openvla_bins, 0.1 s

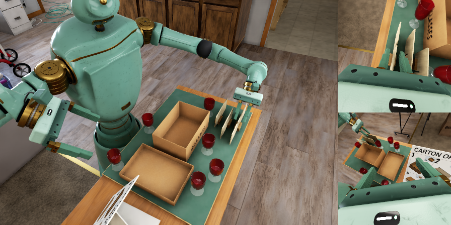R -197 56 550, 79 39 48, 8 70 -71, 110. L 303 25 933, -32 95 7, -87 -32 38, 26. Base. Camera 759, -4 -71 -70

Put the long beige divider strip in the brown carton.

128 128 128 128 128 128 255 128 128 128 128 128 128 0 128 128 128
